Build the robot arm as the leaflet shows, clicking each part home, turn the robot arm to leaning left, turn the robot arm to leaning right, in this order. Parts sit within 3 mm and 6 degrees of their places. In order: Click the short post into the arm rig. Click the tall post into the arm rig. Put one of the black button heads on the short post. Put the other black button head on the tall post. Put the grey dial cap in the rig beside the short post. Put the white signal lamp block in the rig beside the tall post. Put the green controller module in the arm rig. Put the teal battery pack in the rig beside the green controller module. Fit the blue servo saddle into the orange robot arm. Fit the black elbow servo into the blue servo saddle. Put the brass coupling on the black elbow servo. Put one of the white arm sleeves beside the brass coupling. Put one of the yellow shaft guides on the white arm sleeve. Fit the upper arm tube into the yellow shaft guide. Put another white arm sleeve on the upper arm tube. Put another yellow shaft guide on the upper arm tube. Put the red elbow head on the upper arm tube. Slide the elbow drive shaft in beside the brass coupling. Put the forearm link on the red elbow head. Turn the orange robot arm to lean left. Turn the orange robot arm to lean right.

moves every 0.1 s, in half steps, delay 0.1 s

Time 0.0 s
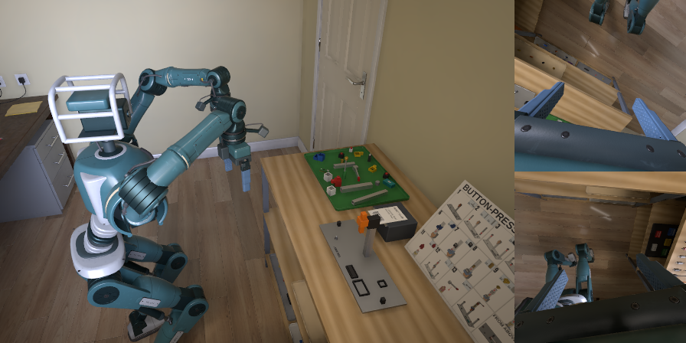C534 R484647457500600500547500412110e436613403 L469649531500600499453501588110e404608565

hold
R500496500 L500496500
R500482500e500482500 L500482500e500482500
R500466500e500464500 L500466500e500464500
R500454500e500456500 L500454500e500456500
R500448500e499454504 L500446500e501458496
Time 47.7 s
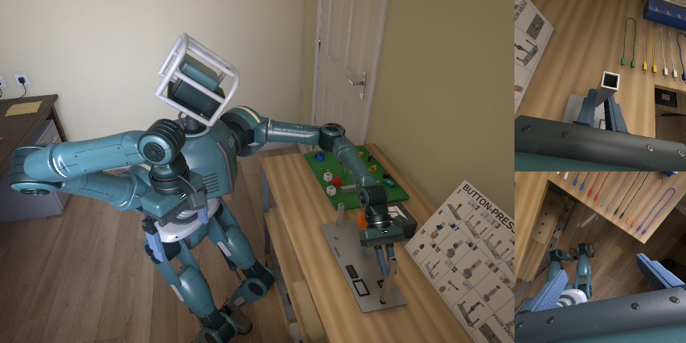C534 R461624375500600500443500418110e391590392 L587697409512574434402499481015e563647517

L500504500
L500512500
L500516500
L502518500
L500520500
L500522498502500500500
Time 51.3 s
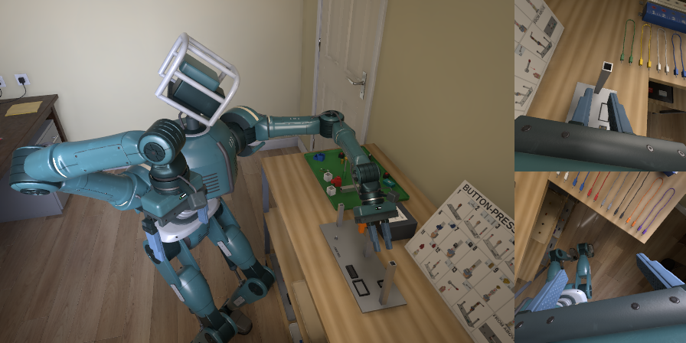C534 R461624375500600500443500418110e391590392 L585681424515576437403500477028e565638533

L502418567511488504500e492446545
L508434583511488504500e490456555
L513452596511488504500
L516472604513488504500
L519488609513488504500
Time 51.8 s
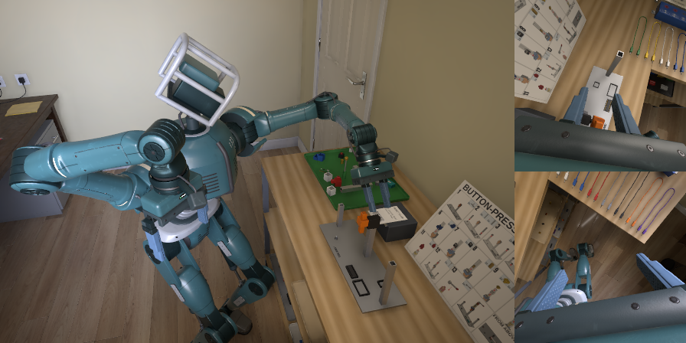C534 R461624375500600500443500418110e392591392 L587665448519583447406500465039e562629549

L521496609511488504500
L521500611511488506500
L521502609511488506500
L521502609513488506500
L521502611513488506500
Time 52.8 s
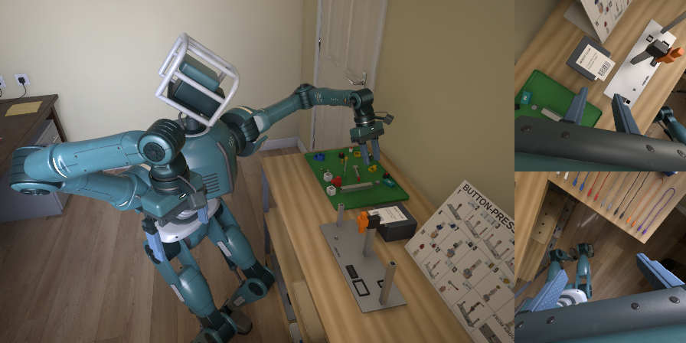C534 R461624375500600500443500418110e391590392 L598665508519593470416500445039e546636584

L521504611511488506500
L517508609511488506500
L515516608511488508500
L512528606511488508500
L506540603511486508500
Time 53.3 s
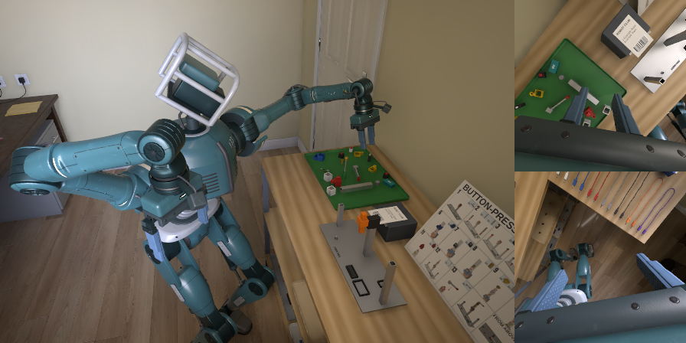C534 R461624375500600500443500418110e391590392 L602667536516596479422500437039e540640591

L502548600511486508500
L499554595509488508500
L497560595509488508500
L498560593509488508500
L497560595509488508500
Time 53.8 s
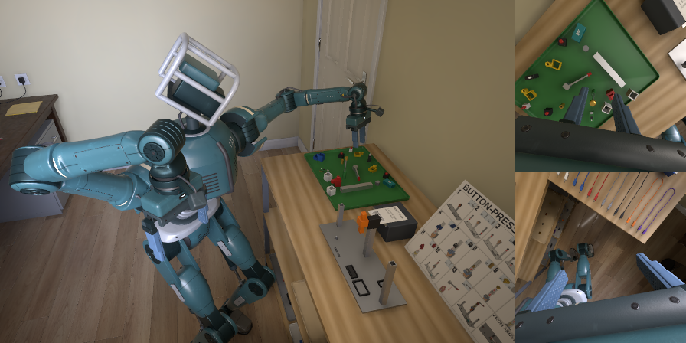C534 R461624375500600500443500418110e391590392 L601683565510599490431500427039e529646599

L498558593509488508500e478514510
L498558593508488510500e484514507
L498560593508488510500
L496560593509490508500
L496558591505492505500
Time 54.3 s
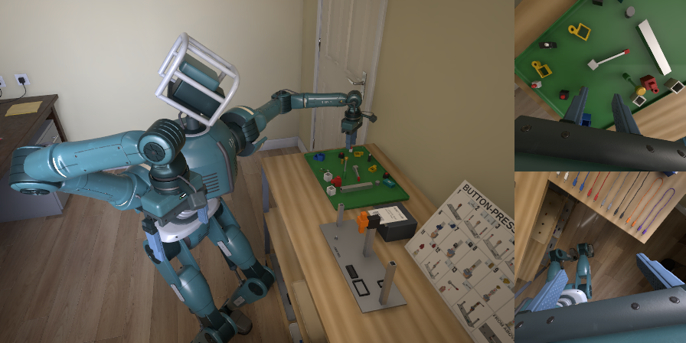C534 R461624375500600500443500418110e391590392 L600700591502600498440500420039e525648601

L496558591503494505500
L499556587
L498550577
L497538560
L499522538
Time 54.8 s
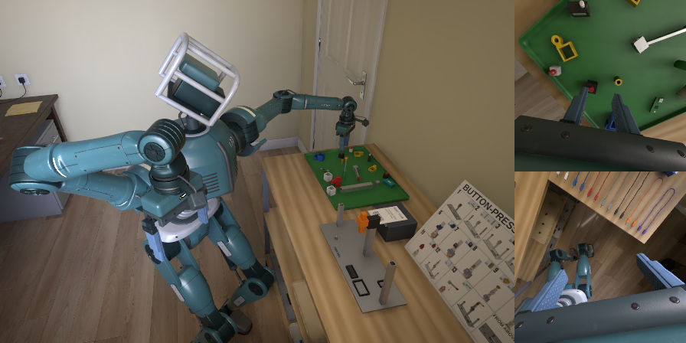C534 R461624375500600500443500418110e391590392 L599713611500600500442500419039e526647601

L500508514
L502502502
hold
L500500500
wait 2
L498500500
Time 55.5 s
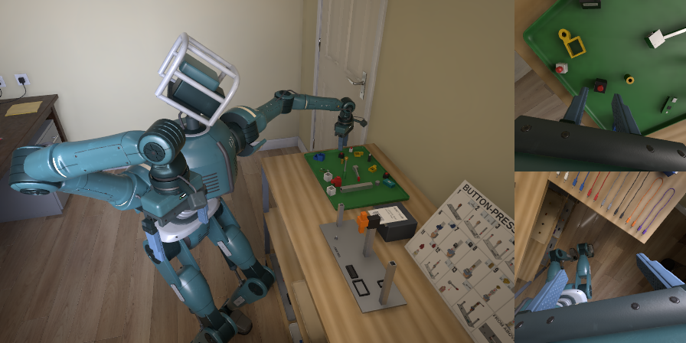C534 R461624375500600500443500418110e391590392 L599715615500600500442500419039e527647600

hold
hold
hold
L500524500
L500546500
L500548500
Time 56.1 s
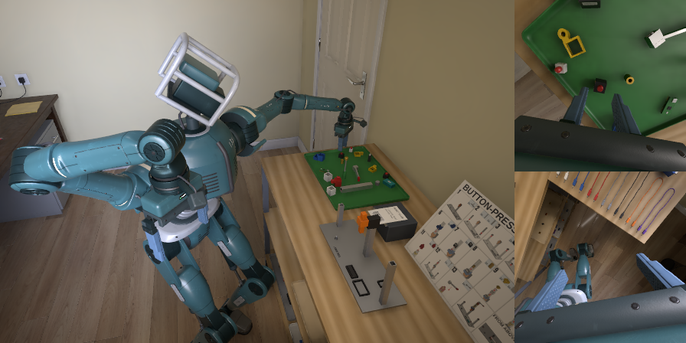C534 R461624375500600500443500418110e391590392 L599717615500600500442500419039e527647600

L500538500
L500528500
L500520500
L500512500
L500504502500498500500
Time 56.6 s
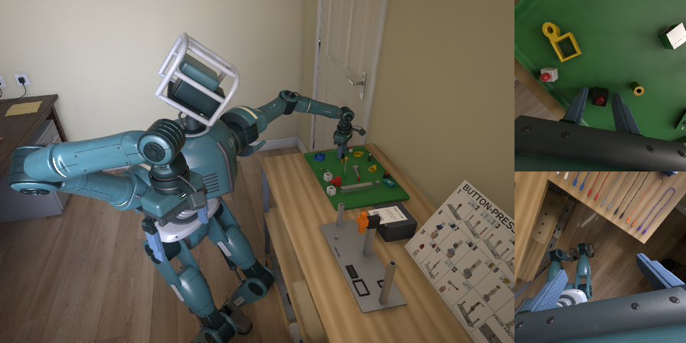C534 R461624375500600500443500418110e391590392 L599727615500600500442500419039e530647598

hold
L500500500500500500461
hold
hold
hold
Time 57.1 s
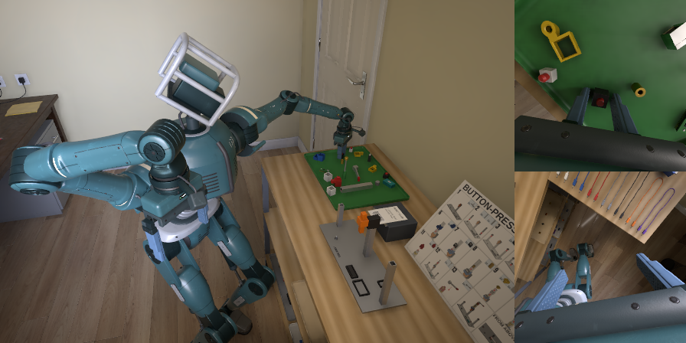C534 R461624375500600500443500418110e391590392 L599727615500600500442500418030e530647598

hold
hold
L500496500
L500480500
L500464498
